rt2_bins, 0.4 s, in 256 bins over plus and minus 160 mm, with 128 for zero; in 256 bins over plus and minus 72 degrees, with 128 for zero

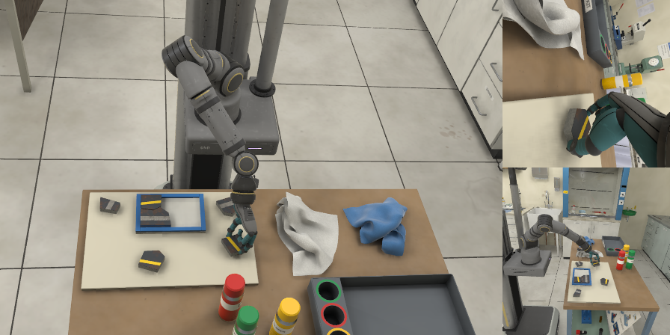R 550 15 32, 21 -40 -89, 88 47 0, 30, tips 13 10 105, 13 69 105, 5 36 58. Base. Camera 1385 -203 1302, -65 17 -75, 10 99 13

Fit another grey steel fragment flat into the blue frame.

0 106 102 150 128 128 84 208 128 128 128 128 128 128 128 128 127 128 128 128
